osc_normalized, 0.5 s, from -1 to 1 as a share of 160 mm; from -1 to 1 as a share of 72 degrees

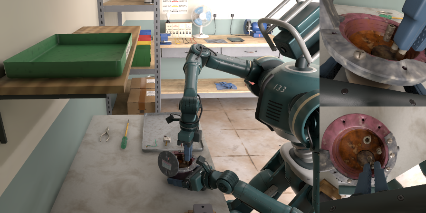R 417 30 99, 0 0 -100, -46 -89 0, 8. L 449 35 24, 70 -65 -29, -68 -74 2, 99. Base. Camera 568 956 703, -5 -92 -39, -100 5 -1

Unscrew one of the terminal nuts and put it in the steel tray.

[0.002, -0.009, 0.001, 0.002, -0.007, 0.692, 0.88, 0.000, 0.000, 0.000, 0.000, 0.000, 0.000, -0.62, 0.000, 0.000, 0.000]
